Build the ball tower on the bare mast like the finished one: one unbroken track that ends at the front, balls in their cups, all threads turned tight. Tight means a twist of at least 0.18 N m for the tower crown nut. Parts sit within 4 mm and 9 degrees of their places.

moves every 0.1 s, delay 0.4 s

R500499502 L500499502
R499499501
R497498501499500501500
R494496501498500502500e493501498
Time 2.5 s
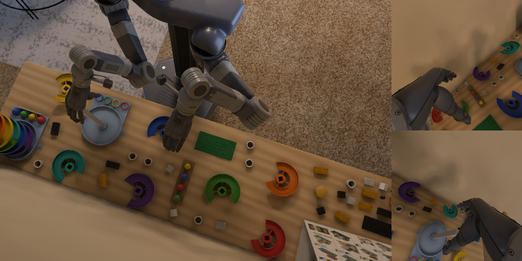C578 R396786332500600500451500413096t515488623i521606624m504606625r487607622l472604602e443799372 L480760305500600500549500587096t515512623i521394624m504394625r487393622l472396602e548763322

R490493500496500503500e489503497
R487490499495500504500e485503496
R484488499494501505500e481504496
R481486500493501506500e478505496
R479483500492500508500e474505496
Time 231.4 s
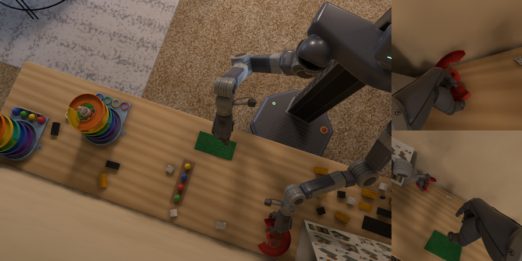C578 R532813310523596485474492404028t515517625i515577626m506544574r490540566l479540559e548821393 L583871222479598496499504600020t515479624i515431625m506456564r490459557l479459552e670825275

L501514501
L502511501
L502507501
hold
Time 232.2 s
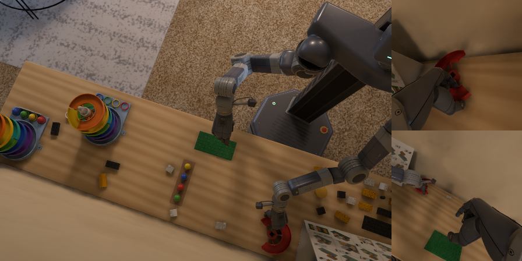C578 R532813310523596485474492404028t515517625i515577626m506544574r490540566l479540559e548820393 L581879224481598491471503596021t515479624i515431625m506455563r490457556l478458551e658821278

Lt501500500i500501500
Lt500502500i500499500
Lt500503500i500498500
Lt500503500i500497500
Lt500506500i500492500m500501503r500501502l500501502
Lt500504500m500500506r500503503l500501504
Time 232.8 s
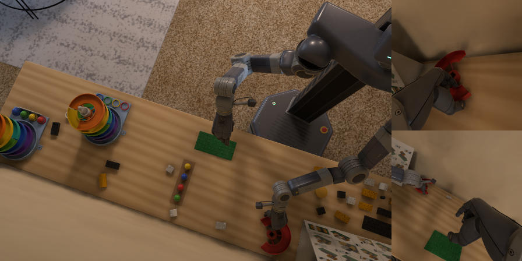C578 R532813310523596485474492404028t515517625i515577626m506544574r490540566l479540559e548821393 L581879223481598491471503596023t515481625i515430625m506455563r490457556l478458551e658821278

Lt500501500m500500506r500502506l500501503
Lm500500506r500501504l501502503
Lm500500505l501502503
Lm500501504r500500502l501501503
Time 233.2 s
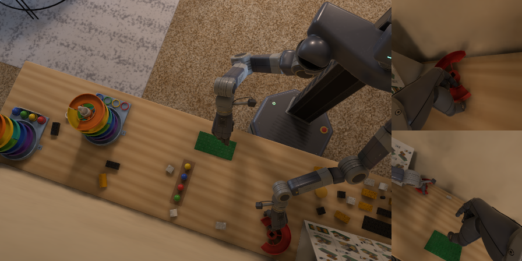C578 R532813311523596485474492404028t515517625i515577626m506544574r490540566l479540559e548821393 L581879223481598491471503596030t515485625i514425625m506456564r490458557l478459552e658821278

Lm500500503r500500502l501501502
Lr500500502l500500502
Lr500500502
Lr500500502
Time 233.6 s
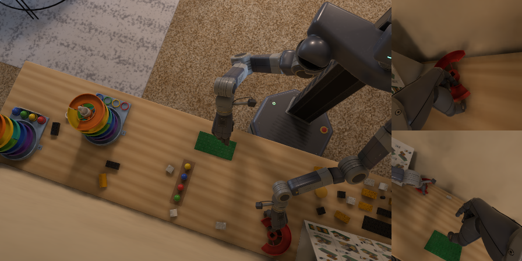C578 R532813310523596485474492404028t515517625i515577626m506544574r490540566l479540559e548821393 L581879223481598491471503596031t515485625i514421625m506456572r490460561l479461556e658821278

Lr500500502l500499501
hold
L500499501
hold
L500500500l501500500
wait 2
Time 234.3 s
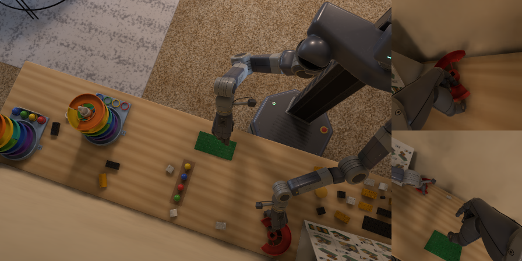C578 R532813310523596485474492404028t515517625i515577626m506544574r490540566l479540559e548821393 L581879223481598491471503596031t515485625i514421625m506456574r490460566l478461559e658821278

R508504491500502500500t500498500i501502500 L502490500
R516510480500505500500 L503479501
R523514471501507501500t500498500i500502500 L508470501500502500500e512500491
R527516466501509501500 L516466501500505500500
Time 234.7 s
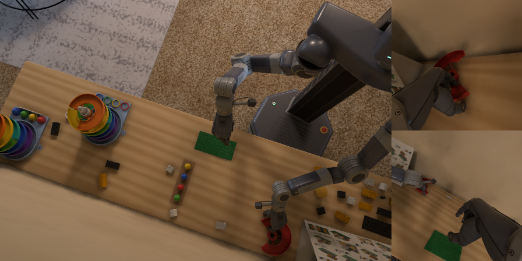C578 R532813311523596485474492404028t515517625i515577626m506544574r490540566l479540559e548820393 L581879223481598491471503596031t515485625i514421625m506456574r490460566l479461560e658821278

R529518463500510501500 L529468502499509500500
R530519462500510501500 L539472503499512501500
R530519462501509501500e502505476 L544474504499513501500
R529518462501509501500e501503474 L545475504499514500500
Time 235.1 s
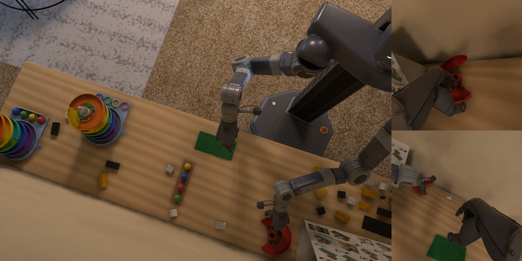C578 R537817303522596485468492406030t515516625i515578626m506544574r490540566l479540559e550823389 L582871224481598491472503596031t515485625i514421625m506456574r490460566l479461560e661821276

R528519463500510500500e503503471 L544475504500515500500
R528519463500510500500 L544475504500514501500
R528519462500510501500 L544475503500514501500e535509513
R529519462501510501500 L544475503500514501500e532505512
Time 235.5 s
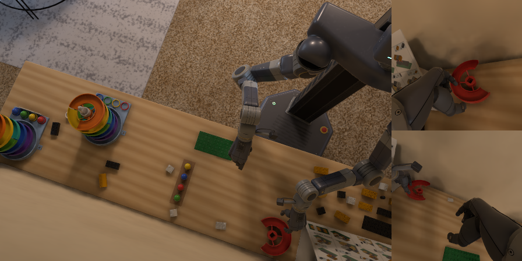C578 R550826285519597483454493411031t515515625i515579626m506544574r490540566l479540559e552827379 L597858225479597493488505599031t515485625i514421625m506456574r490460566l479461560e679829276

R529519463501510500500 L544475504500514501500
R528519463500510500500 L544474504499514500500
R528519463500510500500 L544474504499514500500
R528519463500510500500e513490459 L544475503500515500500
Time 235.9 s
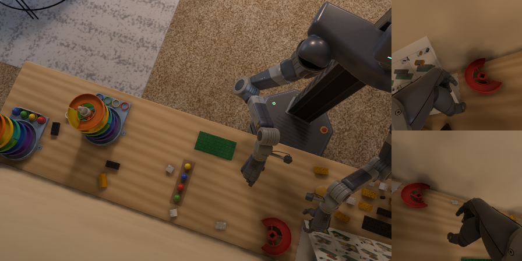C578 R560833270516597482443494418031t515515625i515579626m506544574r490540566l479540559e553828365 L614848226477597497507505600031t515485625i514421625m506456574r490460566l479461560e696835282

R528519462500510500500e515488458 L544475503500515501500
R528519462500510500500e521487458 L543474503500514501500
R528518463500509500500 L543474504500514501500
R528518463500509500500 L543474504500514501500
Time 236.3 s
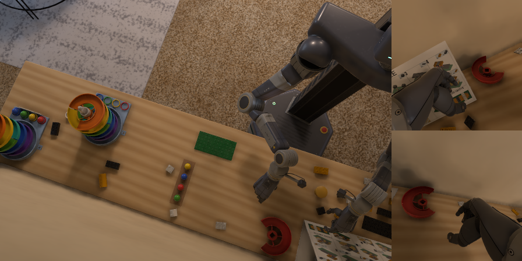C578 R574844251513597481430495429031t515515625i515579626m506544574r490540566l479540559e558826347 L636835228475597501531507595031t515485625i514421625m506456574r490460566l479461560e708836288

R527518464501509500500 L541475504501514501500
R524516467500509500500 L538477504501513500500
R519512475500507499500 L530482504500510500500e519486493
R512508484500505499500 L521486503500507501500
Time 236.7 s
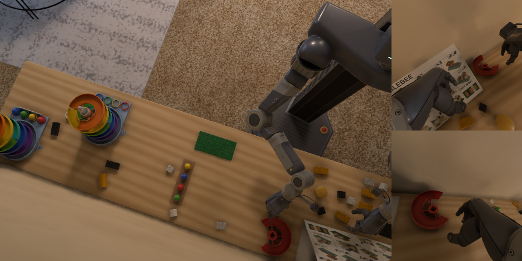C578 R586852234510598480420496440031t515515625i515579626m506544574r490540566l479540559e567820329 L656824229475597506551508586031t515485625i514421625m506456574r490460566l479461560e717833288

R505504492 L511492503
R502501497 L502497502500502500500
R500500500
hold
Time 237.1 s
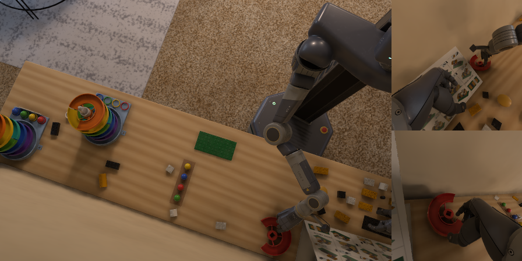C578 R597860219507598481413497450031t515515625i515579626m506544574r490540566l479540559e582813314 L673815230475596511566509575031t515485625i514421625m506456574r490460566l479461560e726828285

R500500501500501500500
hold
hold
hold
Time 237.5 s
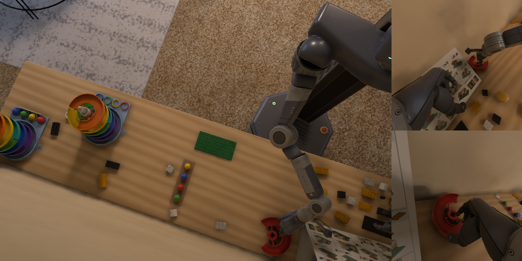C578 R599861216507598480412497452031t515515625i515579626m506544574r490540566l479540559e586811312 L676813230475596512569509572031t515485625i514421625m506456574r490460566l479461560e728826285

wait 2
R498499502 L499499502
hold
R498499502 L499500502
L499500502
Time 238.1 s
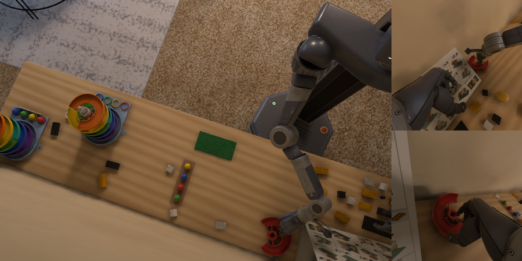C578 R599861216507598480412497453031t515515625i515579626m506544574r490540566l479540559e587811312 L676813230475596512569509572031t515485625i514421625m506456574r490460566l479461560e728826285

hold
hold
R502513500500502500500
R503526498500505500500
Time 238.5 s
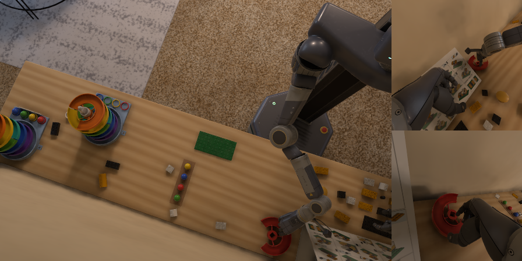C578 R598861216507598480412497453031t515515625i515579626m506544574r490540566l479540559e586811312 L675813231475596512569509572031t515485625i514421625m506456574r490460566l479461560e728826285

R503527498500504500500
R502522499499503500500
R500517501
R499512502
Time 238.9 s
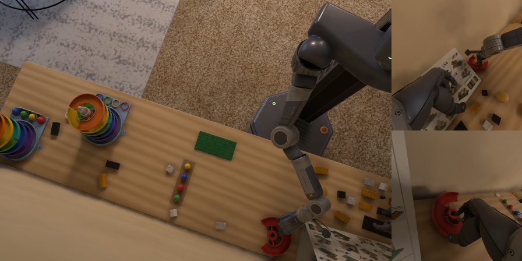C578 R599866216507598481411497455031t515515625i515579626m506544574r490540566l479540559e588811311 L675813231475596512569509572031t515485625i514421625m506456574r490460566l479461560e728826285

R499506502
R500501501
hold
hold
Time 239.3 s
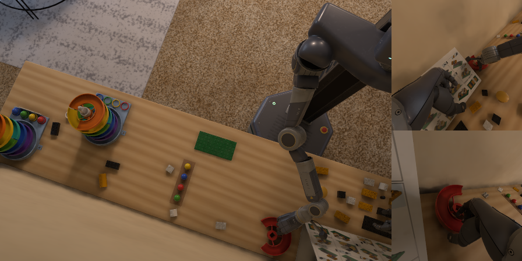C578 R599875215506598480409497459031t515515625i515579626m506544574r490540566l479540559e595811310 L675813231475596512569509572031t515485625i514421625m506456574r490460566l479461560e728826285

Rt500505500i500496500
Rt500506500i500495500
Ri500494500
Rt500505500i500494500
Rt500504500i500494500
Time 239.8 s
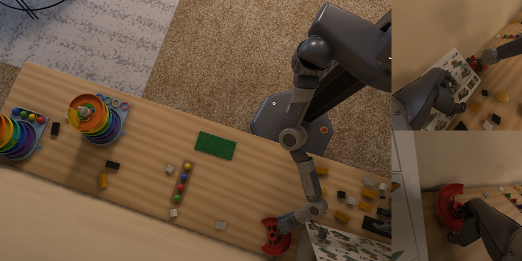C578 R600876215506598480409497459031t515515625i515579626m506544574r490540566l479540559e596811310 L675813231475596512569509572031t515485625i514421625m506456574r490460566l479461560e728826285

Rt500504500i500494500
Rt500506498i501492498r500500499
Rt501514496i502486496m500500497r500500497l500500498
R500498502t502521494i503480494l501500497
R499491502m500500497r500500497
